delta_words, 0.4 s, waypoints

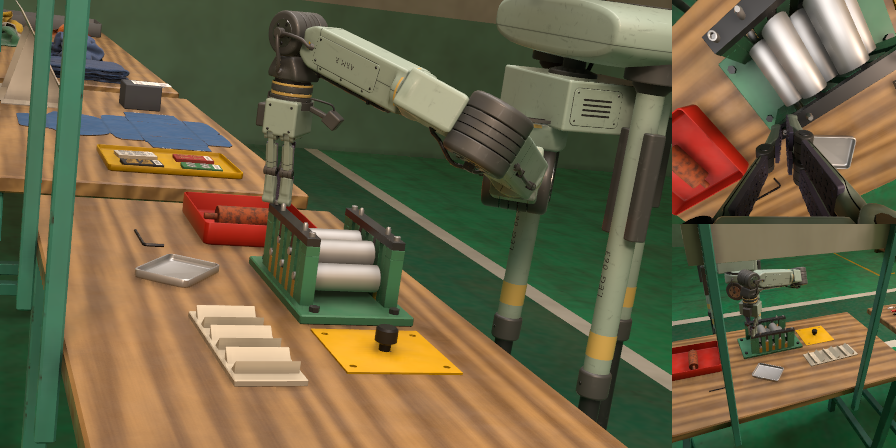R -45 342 1712, 0 100 0, -30 0 -96, 5. Base. Camera 474, 3 22 98, 99 -13 0

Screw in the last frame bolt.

R near 1 ccw 23 open 8 B500500500
